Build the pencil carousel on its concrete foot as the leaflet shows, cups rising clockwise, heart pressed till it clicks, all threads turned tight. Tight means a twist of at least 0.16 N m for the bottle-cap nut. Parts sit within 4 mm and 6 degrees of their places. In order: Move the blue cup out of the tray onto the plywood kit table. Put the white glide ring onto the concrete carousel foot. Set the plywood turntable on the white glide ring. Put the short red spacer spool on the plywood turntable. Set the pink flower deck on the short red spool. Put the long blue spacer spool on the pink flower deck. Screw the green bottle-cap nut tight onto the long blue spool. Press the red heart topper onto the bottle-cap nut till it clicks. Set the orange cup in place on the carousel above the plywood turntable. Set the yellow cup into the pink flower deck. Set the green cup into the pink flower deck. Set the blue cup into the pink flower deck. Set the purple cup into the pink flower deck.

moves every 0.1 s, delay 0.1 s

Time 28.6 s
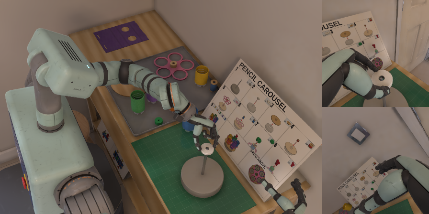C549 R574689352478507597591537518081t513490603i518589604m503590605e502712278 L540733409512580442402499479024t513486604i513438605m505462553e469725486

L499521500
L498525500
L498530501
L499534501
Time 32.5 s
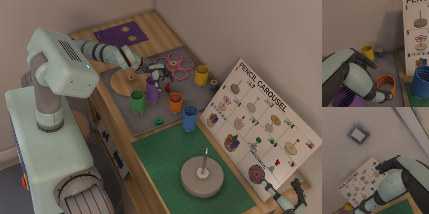C549 R574689352478507597591537518081t513490603i518589604m503590605e502713278 L507741489545582465438499421037t513495604i513427605m505464562e411725519

L470502543501492500500
L468505541500492500500
L465509538500491501500
L463512536501490501500e461487490
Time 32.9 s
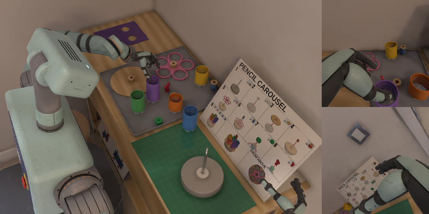C549 R574689353478507597591537518081t513490603i518589604m503590605e502713278 L494743508548582470448499415037t513495604i513427605m505464562e391715520

L462514533501489501500
L461517530501488501500
L460521527501487500500
L460524525500486500500
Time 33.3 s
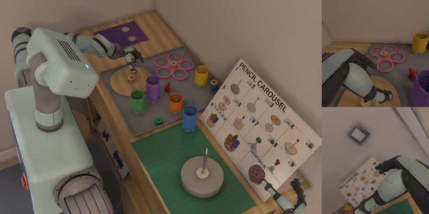C549 R574689353478507597591537518081t513490603i518589604m503590605e502713278 L476751524552583481465500406037t513495604i513427605m505464562e370712513

L464525521500487501500
L471524516500489501500
L481521510500492501500
L491516505501495500500
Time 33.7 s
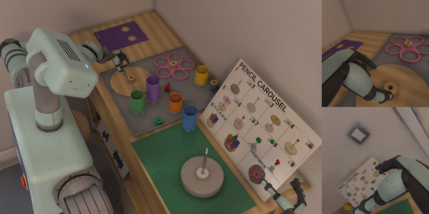C549 R574689353478507597591537518081t513490603i518589604m503590605e502713278 L464761532554584489480499402037t513495604i513427605m505464562e361720506

L497508502
L499501500500499500500
L499499499
hold
hold
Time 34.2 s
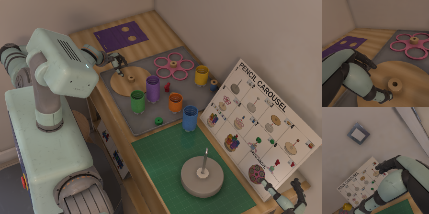C549 R574689353478507597591537518081t513490603i518589604m503590605e502712278 L463764532554584490482500402037t513495604i513427605m505464562e361722505

hold
L504505498t500495500i500504500
L509512496t500496500i500505500
L511517496t500498500i500502500
L512519497t500499500i500502500
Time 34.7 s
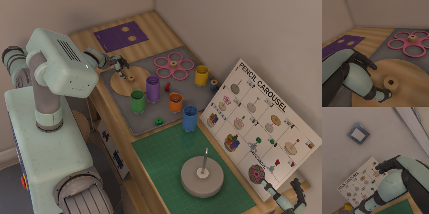C549 R574689353478507597591537518081t513490603i518589604m503590605e502713278 L466768531554584490482500402032t513492604i513430605m505464562e363725505

L510515498t500493500i500507500m500500499
L506510498t500499500i500502500m500500501
L502504499t500494500i500506500m500500499
L500500499t500502500i500497500m500500501
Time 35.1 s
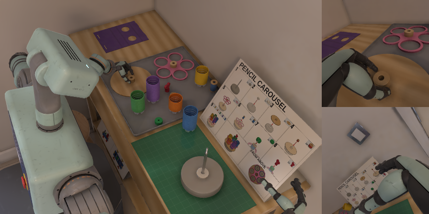C549 R574689353478507597591537518081t513490603i518589604m503590605e502713278 L470774531554584490482500402027t513488605i513434605m505464562e368733505

hold
hold
L500499500t500497500i500504500
Lt500495500
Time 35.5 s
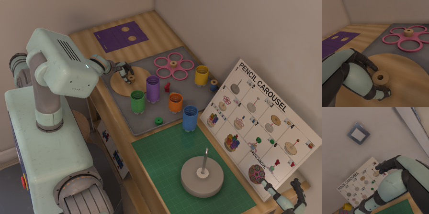C549 R574689353478507597591537518081t513490603i518589604m503590605e502713278 L470775530554584490482500402029t513489605i513433605m505464562e368733505

Li500505500
L499499500t500495500i500505500
Lt500496500i500505500
Lt500496500i500505500
